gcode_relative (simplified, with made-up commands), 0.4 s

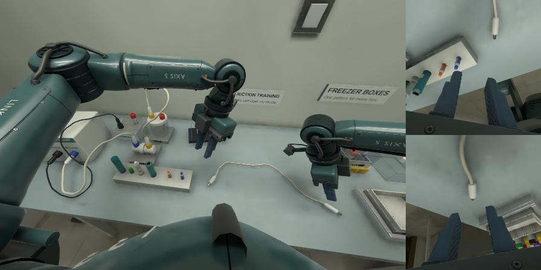R 343 -334 82, -27 -50 -82, 88 -48 0, 33. L 382 42 165, -20 23 -95, -70 -72 -2, 31. Base. Camera 111 10 484, 72 9 -69, 12 -99 0

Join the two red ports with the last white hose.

T1 G91 G1 X1.9 Y-0.5 Z-11.4 A0.2 B0.0 C-2.5 S32.5
T2 G91 G1 X19.9 Y-50.1 Z-65.2 A8.6 B10.1 C4.9 S30.5
